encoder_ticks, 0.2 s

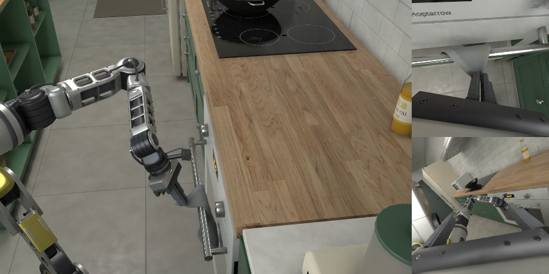R joints 89 54 -45 105 -31 61 -12, 351 -88 1153, -9 99 -12, 93 4 -35, 110. L joints 101 80 -112 122 -121 70 75, 429 377 737, 41 19 -89, 43 -90 0, 5. Torso joints 219. Camera 1020 -247 1616, -50 62 -61, 78 62 -1
3056,2664,1537,3243,1699,2746,1914,110,3196,2957,770,3435,672,2845,2896,5,219

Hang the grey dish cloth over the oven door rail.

3056,2664,1538,3242,1699,2747,1914,110,3143,2937,751,3400,638,2789,2914,7,219
